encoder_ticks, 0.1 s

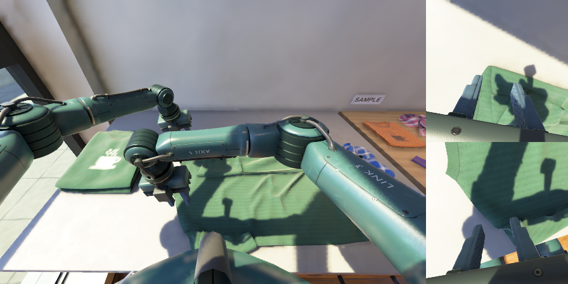R joints 81 -8 -93 85 -98 99 94, 348 94 909, 0 -20 -98, 0 -98 20, 36. L joints 87 23 -99 63 94 -63 -139, 627 117 911, 21 -21 -96, 1 -98 22, 40. Torso joints 400. Base. Head 0 41. Camera 113 1 1336, 75 0 -66, 0 -100 0
2973,1953,990,3021,936,3177,3121,36,3043,2311,926,2759,3121,1326,463,40,400,0,0,2048,2048,2519

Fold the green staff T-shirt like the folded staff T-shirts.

2972,1951,989,3018,935,3176,3120,36,3042,2310,926,2758,3120,1327,463,40,400,0,-1,2048,2047,2519
